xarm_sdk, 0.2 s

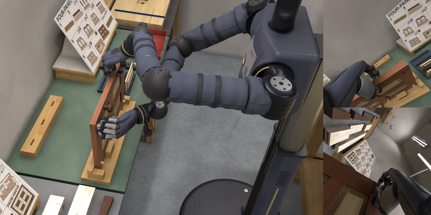R 603 185 1084, 100 -2 0, 2 99 10, 2, tips 18 34 106, 19 58 107, 7 44 71, -10 40 64, -21 39 57. L 585 -69 1103, 0 0 -100, -100 8 0, 14, tips 15 -34 124, 23 -63 125, 6 -63 125, -10 -43 56, -22 -42 51. Camera 353 1106 2125, 3 -71 -71, -99 -9 5
right.set_servo_cartesian([602.8, 184.6, 1083.6, 88.3, 84.1, 87.4])
right.set_gripper_position(17)
right.move_thumb(18.0, 34.0, 105.6)
right.move_index(18.8, 57.6, 107.3)
right.move_middle(6.6, 44.0, 71.4)
right.move_ring(-9.7, 40.2, 63.5)
right.move_little(-21.2, 39.3, 57.0)
left.set_servo_cartesian([584.8, -69.1, 1102.8, -179.9, -0.1, -94.8])
left.set_gripper_position(126)
left.move_thumb(14.9, -33.6, 123.7)
left.move_index(23.2, -62.6, 125.0)
left.move_middle(5.5, -63.0, 124.9)
left.move_ring(-10.4, -43.0, 55.8)
left.move_little(-22.0, -42.1, 50.9)

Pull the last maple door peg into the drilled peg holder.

right.set_servo_cartesian([595.4, 184.4, 1083.4, 88.3, 84.1, 87.4])
right.set_gripper_position(0)
right.move_thumb(18.6, 37.1, 104.1)
right.move_index(19.5, 52.6, 106.3)
right.move_middle(6.6, 44.0, 68.4)
right.move_ring(-9.7, 40.2, 60.5)
right.move_little(-20.2, 40.3, 55.0)
left.set_servo_cartesian([584.8, -69.1, 1103.0, -179.9, -0.1, -94.8])
left.set_gripper_position(1)
left.move_thumb(16.4, -48.5, 118.8)
left.move_index(22.0, -53.7, 122.1)
left.move_middle(6.0, -56.2, 122.1)
left.move_ring(-10.6, -43.3, 55.5)
left.move_little(-21.4, -41.3, 50.8)
